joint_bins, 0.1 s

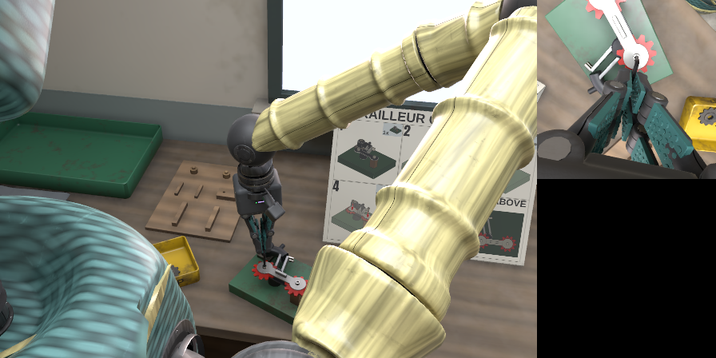R joints 121 32 44 123 -84 -55 61, 601 -113 124, 3 -4 -100, -31 95 -5, 3. Torso joints 661. Camera -182 -251 897, 77 12 -62, 15 -99 -1

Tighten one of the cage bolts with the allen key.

129 128 127 128 130 128 136 0 128
